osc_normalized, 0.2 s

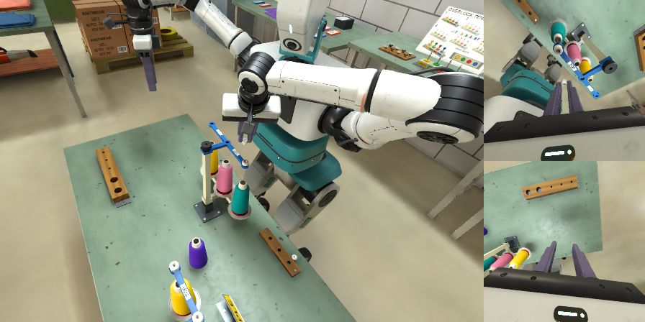R 409 -309 1048, 0 0 -100, -34 -94 0, 40. L 276 67 1037, -19 -35 -92, 86 -51 2, 15. Base. Camera 610 525 1499, -42 -58 -70, -84 53 6

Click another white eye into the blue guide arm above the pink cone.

[0.000, 0.000, 0.000, 0.000, 0.000, 0.000, 0.37, 0.218, -0.044, 0.137, -0.013, -0.008, 0.167, 1.00, 0.000, 0.000, 0.000]
